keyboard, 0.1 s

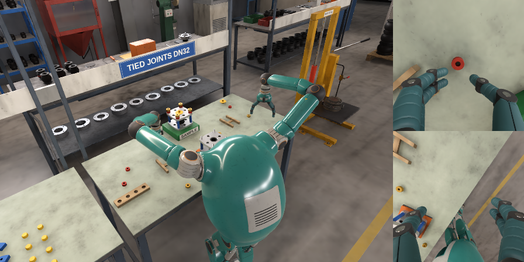R 380 890 1451, 0 100 0, 96 -1 -28, 121, tips 0 -70 145, 12 68 146, -12 68 147. L -298 1066 1369, 1 100 1, 6 -1 100, 40, tips 0 29 145, 12 -27 146, -12 -27 146. Base. Camera 1111, -3 57 82, 100 5 0

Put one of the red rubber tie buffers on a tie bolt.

R> x1 L> a5 f7 x1
